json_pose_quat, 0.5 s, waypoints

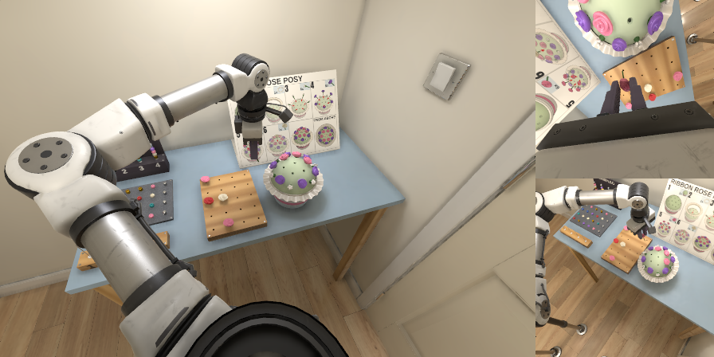R 752 33 960, 5 1 -100, -100 -2 -5, 18. Base. Camera 250 -1 1377, 69 -1 -72, -1 -100 0
{"arm": {"position": [0.752, 0.033, 0.960], "rotation": [0.019, -0.713, 0.701, -0.014], "gripper": 0.018}, "base": [0.000, 0.000, 0.000]}

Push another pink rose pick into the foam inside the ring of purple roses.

{"arm": {"position": [0.721, -0.027, 0.970], "rotation": [-0.048, -0.795, 0.600, -0.067], "gripper": 0.015}}
